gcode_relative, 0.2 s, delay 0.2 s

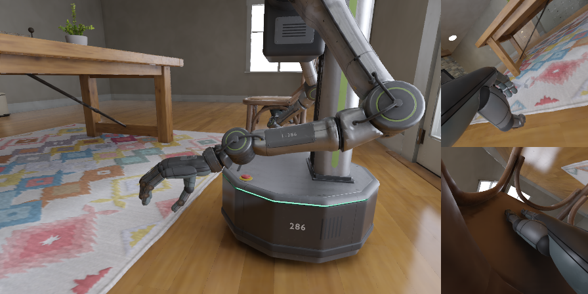R 59 -784 492, -14 -29 95, 7 -96 -28, 56, tips 82 109 97, 41 175 109, 7 191 109, -26 182 102, -58 153 90. L 358 470 304, 41 11 -90, -87 -23 -43, 55, tips 18 -19 148, 25 -92 149, 5 -92 149, -15 -93 145, -33 -95 130. Camera 74 1044 613, 21 -94 -26, -98 -22 0

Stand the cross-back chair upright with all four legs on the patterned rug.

T1 G91 G1 X23.0 Y2.5 Z22.6 A0.1 B0.2 C1.3 S60.3
T1 M100 (thumb) -0.5 -0.8 1.4
T1 M100 (index) 0.2 -1.0 0.5
T1 M100 (middle) -0.7 -3.7 4.7
T1 M100 (ring) -0.1 -2.1 2.7
T1 M100 (little) -0.2 -1.7 2.4
T2 G91 G1 X-0.1 Y0.2 Z0.0 A0.0 B0.0 C0.0 S55.3
